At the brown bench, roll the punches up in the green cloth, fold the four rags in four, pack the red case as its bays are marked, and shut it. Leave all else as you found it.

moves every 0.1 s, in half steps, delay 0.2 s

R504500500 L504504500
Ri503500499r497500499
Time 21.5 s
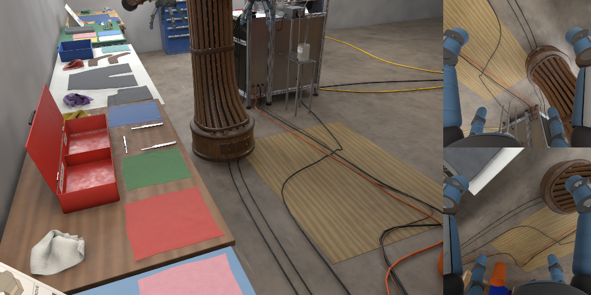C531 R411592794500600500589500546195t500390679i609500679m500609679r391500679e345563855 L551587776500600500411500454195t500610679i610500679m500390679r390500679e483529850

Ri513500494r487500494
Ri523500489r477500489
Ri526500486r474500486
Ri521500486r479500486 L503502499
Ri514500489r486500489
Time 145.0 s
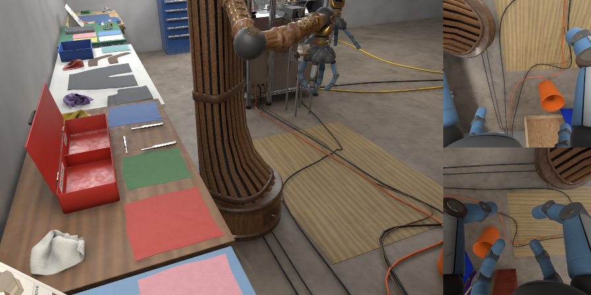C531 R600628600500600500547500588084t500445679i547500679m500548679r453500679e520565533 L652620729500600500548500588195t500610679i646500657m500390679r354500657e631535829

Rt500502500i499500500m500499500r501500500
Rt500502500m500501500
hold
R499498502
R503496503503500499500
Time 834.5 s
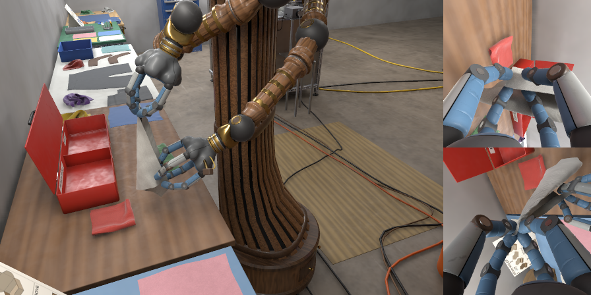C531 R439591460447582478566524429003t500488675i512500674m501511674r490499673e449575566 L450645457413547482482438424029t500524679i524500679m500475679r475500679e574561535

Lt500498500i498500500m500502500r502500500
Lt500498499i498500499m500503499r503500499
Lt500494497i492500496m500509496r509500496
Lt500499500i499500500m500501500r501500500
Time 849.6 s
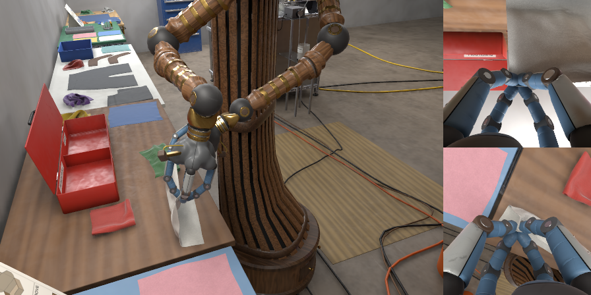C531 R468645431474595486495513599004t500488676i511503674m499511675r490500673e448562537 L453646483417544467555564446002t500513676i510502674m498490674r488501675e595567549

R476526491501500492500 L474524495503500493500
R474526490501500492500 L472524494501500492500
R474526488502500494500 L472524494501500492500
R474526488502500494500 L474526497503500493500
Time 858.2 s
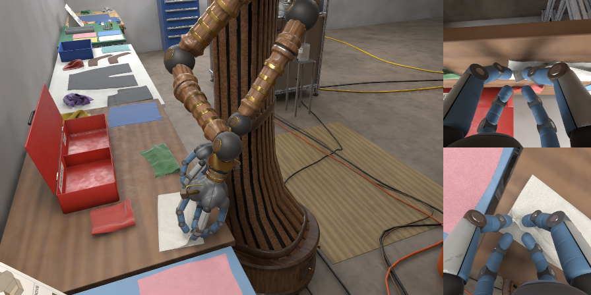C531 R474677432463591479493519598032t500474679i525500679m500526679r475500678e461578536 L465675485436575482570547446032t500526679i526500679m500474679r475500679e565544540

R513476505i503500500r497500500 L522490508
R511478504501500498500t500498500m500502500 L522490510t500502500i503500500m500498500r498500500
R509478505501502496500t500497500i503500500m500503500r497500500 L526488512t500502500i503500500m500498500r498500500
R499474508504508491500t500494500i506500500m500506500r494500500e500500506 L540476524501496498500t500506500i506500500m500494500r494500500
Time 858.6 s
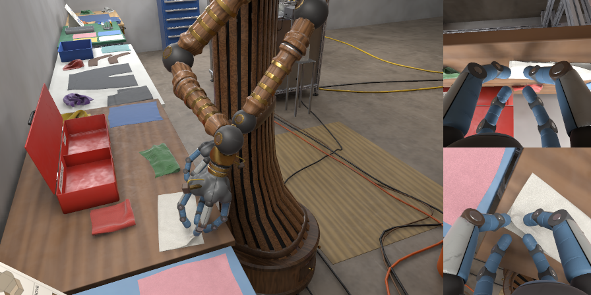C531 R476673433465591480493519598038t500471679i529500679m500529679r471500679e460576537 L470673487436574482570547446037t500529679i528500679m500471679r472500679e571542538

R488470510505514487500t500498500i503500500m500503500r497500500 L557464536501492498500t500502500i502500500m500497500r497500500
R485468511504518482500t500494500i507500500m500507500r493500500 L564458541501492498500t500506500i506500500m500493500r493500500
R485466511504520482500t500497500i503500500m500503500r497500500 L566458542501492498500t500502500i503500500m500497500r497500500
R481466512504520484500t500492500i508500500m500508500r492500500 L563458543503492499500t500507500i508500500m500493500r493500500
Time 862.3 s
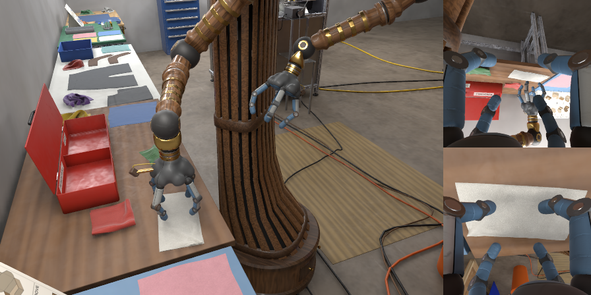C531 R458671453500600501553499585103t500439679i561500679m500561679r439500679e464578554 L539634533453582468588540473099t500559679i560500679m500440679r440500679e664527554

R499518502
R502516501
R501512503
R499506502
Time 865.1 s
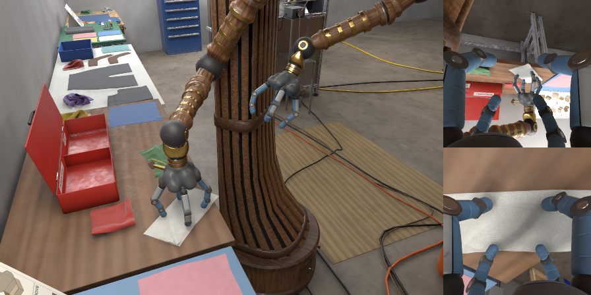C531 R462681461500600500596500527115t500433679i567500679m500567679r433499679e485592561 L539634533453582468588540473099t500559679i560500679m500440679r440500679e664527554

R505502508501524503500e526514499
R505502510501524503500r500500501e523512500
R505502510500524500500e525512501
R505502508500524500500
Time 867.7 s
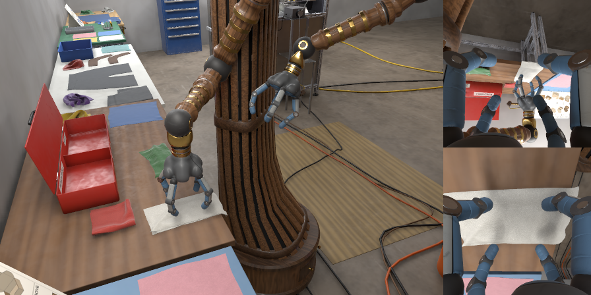C531 R465674465499600500591501458115t500433679i567500679m500567679r433500679e493595565 L539634533453582468588540473099t500559679i560500679m500440679r440500679e664527554

Re452470501
R499498502e453468500
Re453466500
R506494507499500502500t500503500i497500500m500496500r504500500e460470504 L499500504
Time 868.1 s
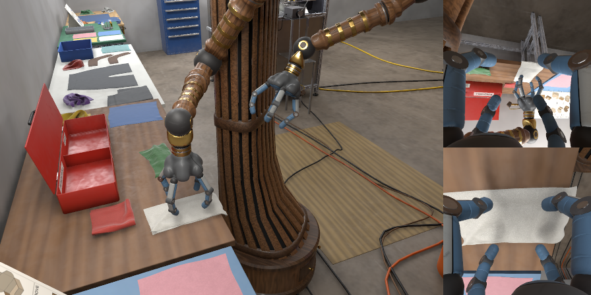C531 R465673465499600500591501458115t500433679i567500679m500567679r433500679e483589566 L539634533453582468588540473099t500559679i560500679m500440679r440500679e664527554

R541480517494500515500t500502500m500497500r503500500e482474530
R575466528490500526500t500506499i491500499m500492499r509500499e493472548
R591460536488500532500t500505500i496500500m500496500r504500500e490468545
R589468535488500532500t500505500i495500500m500495500r505500500e491478529
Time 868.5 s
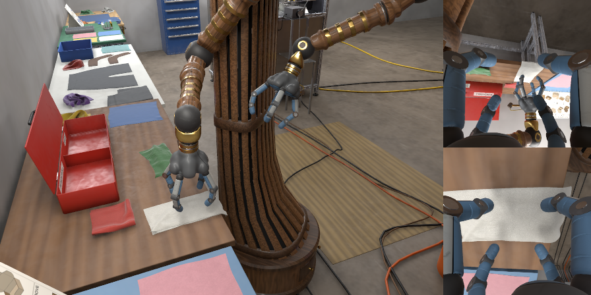C531 R470671467491600498590507458110t500435679i565500679m500565679r435500679e476582569 L539634533453582468588540473099t500559679i560500679m500440679r440500679e664527554

R575494528489500530500t500504500i497500500m500496500r504500500e496492509
R562518523489500528500i494500499m500494499r506500499e506508496
R558530522489500528500t500508498i487500497m500487497r513500497
R558530522489500528500t500502500i498500500m500497500r503500500e523528483
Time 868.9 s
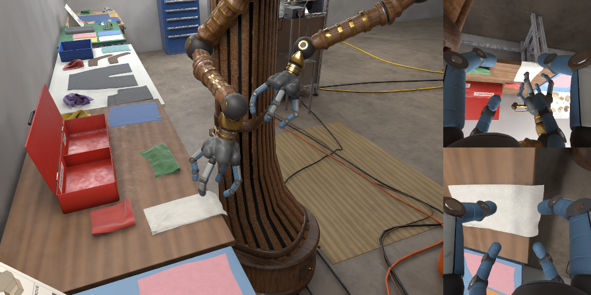C531 R487666473468594489586524456097t500441679i559500679m500558679r442500679e474577576 L539634533453582468588540473099t500559679i560500679m500440679r440500679e664527554

R557528524491500531500t500499501i503500501m500503501r497500501e516528470
R553524524491500529500i506500502
R531514514494500517500
Rm500502500r498500500
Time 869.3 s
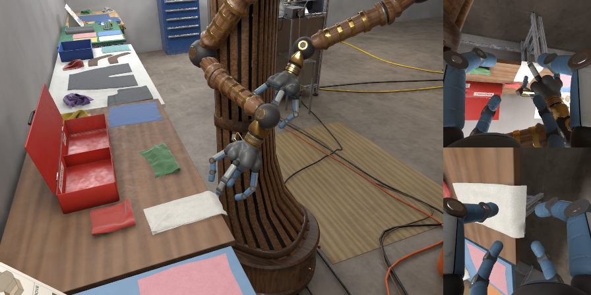C531 R499673477448583482579539454091t500444679i555500678m500555679r446500679e478582573 L539634533453582468588540473099t500559679i560500679m500440679r440500679e664527554

hold
hold
hold
hold
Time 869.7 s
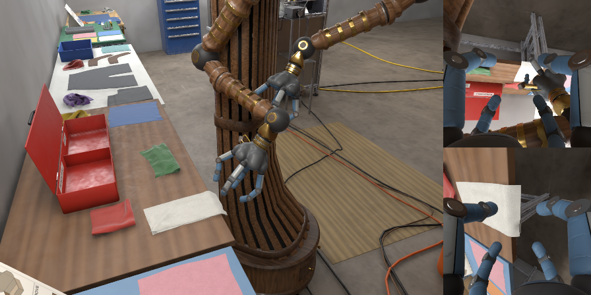C531 R501674478444580480577542453095t500443679i557500679m500557679r443500679e480585571 L539634533453582468588540473099t500559679i560500679m500440679r440500679e664527554

hold
R500500500
hold
hold
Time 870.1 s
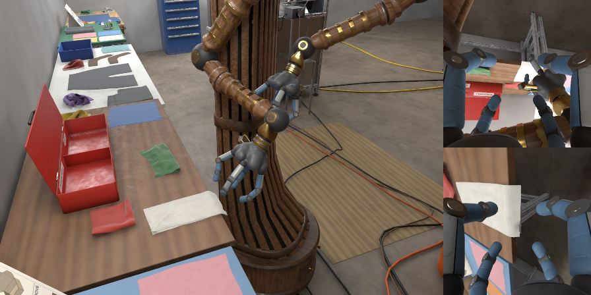C531 R501674478444580480577542453095t500443679i557500679m500557679r443500679e480585571 L539634533453582468588540473099t500559679i560500679m500440679r440500679e664527554

R497500503i501500500
R489514500499500504500t500499500i502500500m500501500r499500500
R482530497496500509500t500498500i503500500m500502500r498500500
R479538494496498511500t500498500i502500500r498500500
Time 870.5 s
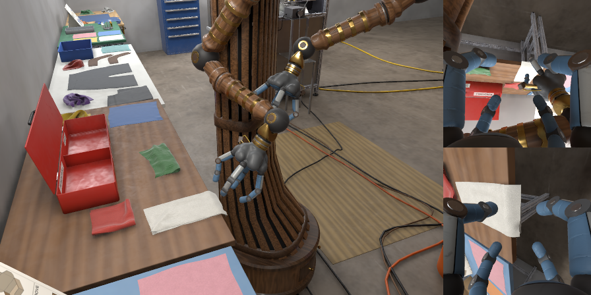C531 R501674478444580480577542453095t500443679i557500679m500557679r443500679e480585570 L539634533453582468588540473099t500559679i560500679m500440679r440500679e664527554

R477538493496498511500t500498500i502500500m500502500r497500500
R477538493496500511500t500498500m500502500
R477534493496500511500
R477520493i501500500
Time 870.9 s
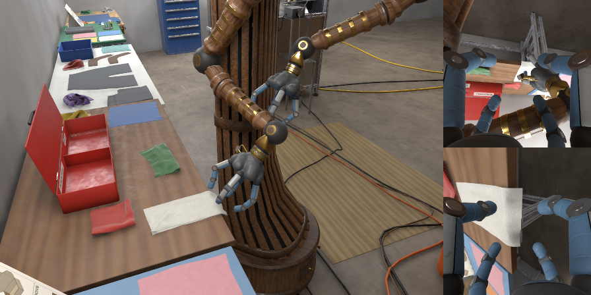C531 R496683476437575478574548452099t500441679i560500679m500559679r440500679e482587568 L539634533453582468588540473099t500559679i560500679m500440679r440500679e664527554

R476506495497500501500
R476498495
R476498495
R477498493
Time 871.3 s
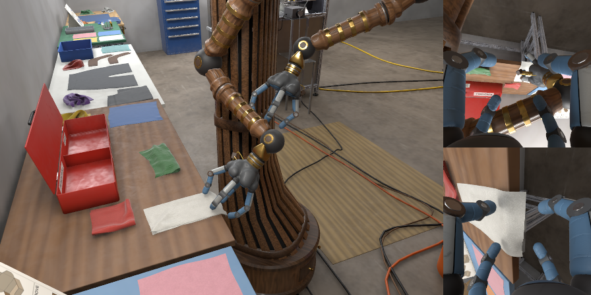C531 R491687474434572476572550451101t500440679i560500679m500560679r440500679e483589566 L539634533453582468588540473099t500559679i560500679m500440679r440500679e664527554

R479498494
R479498494
R481496495t500501500i499500500m500499500r501500500
R489490500
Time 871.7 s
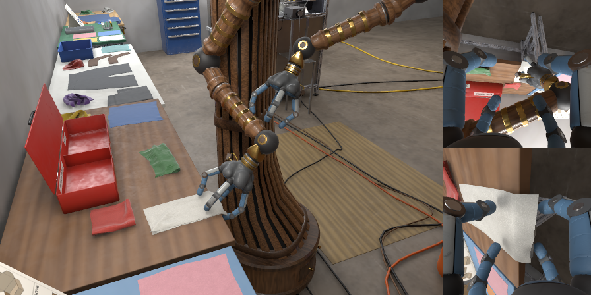C531 R486686472434572476572549451101t500440679i560500679m500560679r439500679e482588566 L539634533453582468588540473099t500559679i560500679m500440679r440500679e664527554

R497484503t500502500i498500500m500498500r502500500
R500480504t500503499i496500499m500496499r504500499
R501482503t500502500i498500500m500498500r502500500
R503486503i498500500m500498500r502500500
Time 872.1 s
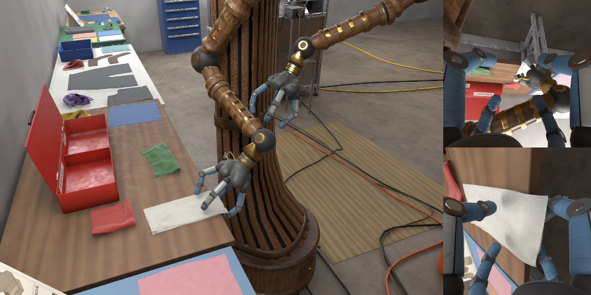C531 R484684472435572476572549451099t500441679i559500679m500559679r441500679e480587566 L539634533453582468588540473099t500559679i560500679m500440679r440500679e664527554

R504490501t500505499i493500499m500493499r507500499
R505492504t500508498i488499497m499488497r510500498
R504494506t500505499i492499499m499492499r507500499
R502494505t500504500i495499500m499494500r504500500
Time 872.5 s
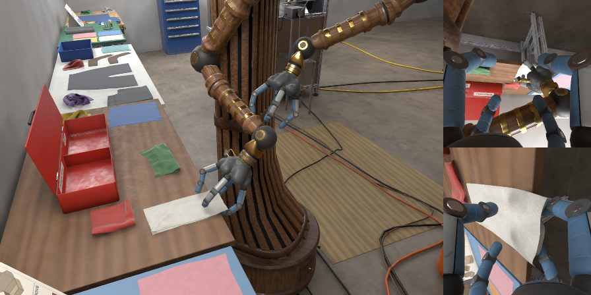C531 R485682472435572476572549451091t500445678i555501678m501556678r446500678e480586567 L539634533453582468588540473099t500559679i560500679m500440679r440500679e664527554

R501494503t500503500i496500500m499496500r503500500
R501494503t500504500i496500500m499495500r504500500
R503492503t500503500i496500500r504500500
Rt500503500i496500500m500495500r504500500
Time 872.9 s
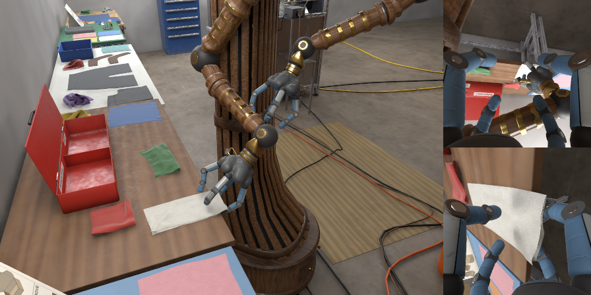C531 R486681472435572476572549451078t500451677i548500677m501549678r452500677e480586567 L539634533453582468588540473099t500559679i560500679m500440679r440500679e664527554

Rt500503500i496500499m500495499r504500500
Rt500503500i496500499
Rt500503500m500495499r503500500
Rt500503500i497500500r503500500
Rt500503500i496500500m499496500
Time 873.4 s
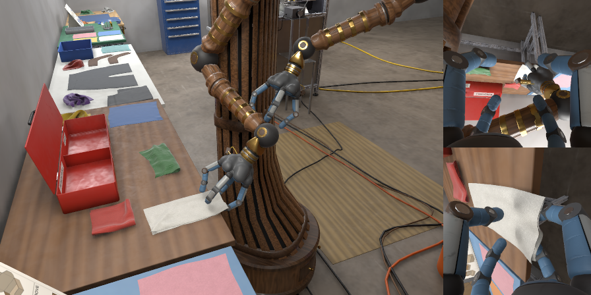C531 R486680472435572476572549451069t500456677i543500677m501544677r458500677e480586568 L539634533453582468588540473099t500559679i560500679m500440679r440500679e664527554

R499498502m499495500r503500500
R499496502t500502499i496500499m499495499r503500499
R501494503t500503500i496499500m499495499
Ri496499500m499495499r502500500
R500496504r502500500
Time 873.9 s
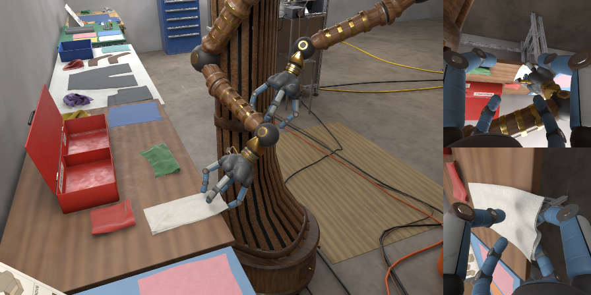C531 R487680472435572476572549451061t500460677i539501677m501540677r462500677e480586568 L539634533453582468588540473099t500559679i560500679m500440679r440500679e664527554

Rt500502500i497500499m499496499r503500500
R501498503t500503499i496500499m500495499r504500499
R503498503t500504499i495500499m500495499r505500499
R503496503t500501502i500500503m500500503r499500503
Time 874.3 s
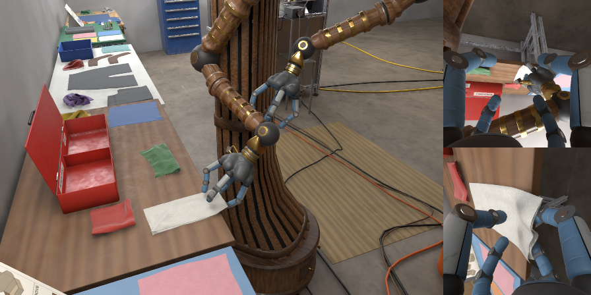C531 R487679473434572476572549451053t500463677i535500677m500536677r465500676e480586568 L539634533453582468588540473099t500559679i560500679m500440679r440500679e664527554

Rt500501502i500500503m500500503r499500503
R501496503t500506502i499500502m500499502r505500502
R503496503t500504500i495500500m500495500r505500500
Rt500505500i494500500m500495500r505500500
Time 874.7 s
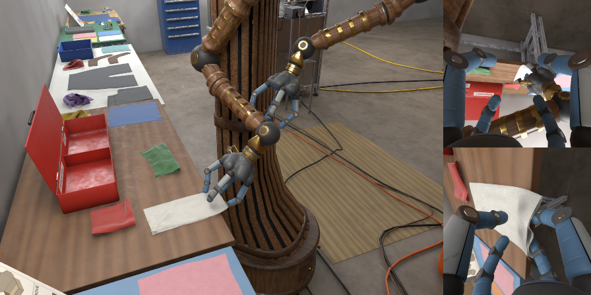C531 R487679473434572476572549451049t500465679i534500679m500534679r465500679e480586568 L539634533453582468588540473099t500559679i560500679m500440679r440500679e664527554

Rt500505500i495500500m500495500r505500500
R500500504501500498500i495500500m500495500r505500500
Rt500505500i494500500m500494500r505500500
R501500503t500505500i494500500m500494500r505500500
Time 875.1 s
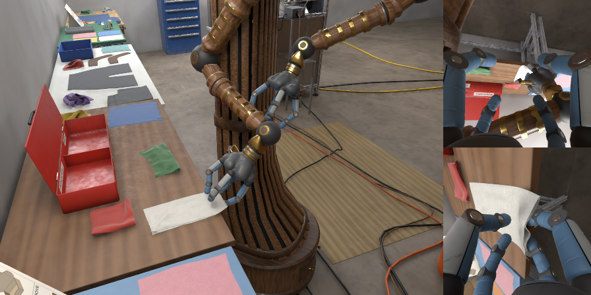C531 R488678473435572476572549451037t500473679i528500679m500529679r472500679e480586568 L539634533453582468588540473099t500559679i560500679m500440679r440500679e664527554

Rt500505500i494500500m500494500r505500500
R501502503501500498500t500505500i494500500m500494500r506500500
Rt500501499i498500499m500498499r502500499
Rt500504498i493500497m500493497r507500497
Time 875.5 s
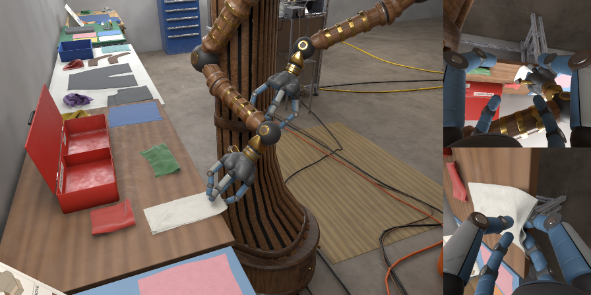C531 R488679473435572477572549451024t500479679i521500679m500522679r478500679e480586568 L539634533453582468588540473099t500559679i560500679m500440679r440500679e664527554

R501500503t500503500i496500500m500496500r503500500
R501500503501500498500t500503501i496500501m500496501r503500501
Rt500503501i497500501m500497501r503500501
R499500504t500504500i494500500m500494500r505500500
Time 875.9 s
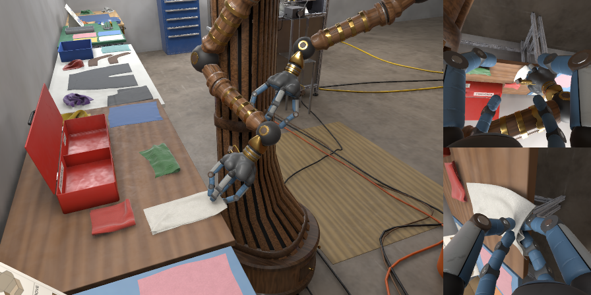C531 R489679473436573477573549451015t500483678i516500679m500517679r483500678e480586568 L539634533453582468588540473099t500559679i560500679m500440679r440500679e664527554

R500500504501500498500t500505500i493500499m500494499r505500500
R501500503t500506500i492500499m500492499r506500500
Rt500506499m500491498r507500499
Rt500502498i495500497m500491498r508501498
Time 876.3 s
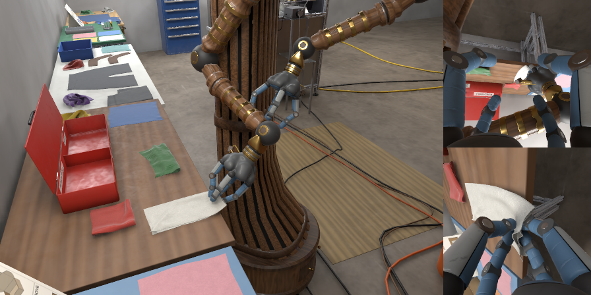C531 R489680473437574478573548452010t500485680i515500681m500516681r485499680e480586568 L539634533453582468588540473099t500559679i560500679m500440679r440500679e664527554

Rt500502498m500495497r510501500
Rt500509496i485499493m500486492r511501494
Rt500513494i478499489m500479488r518501488
Rt500516492i473499485m499474485r522501483
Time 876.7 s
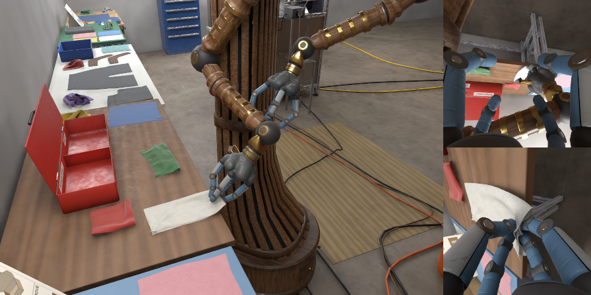C531 R489680473437574478573548452008t500487680i515501682m500515682r488499684e480586568 L539634533453582468588540473099t500559679i560500679m500440679r440500679e664527554

Rr521502485
hold
hold
R495488502501500492500
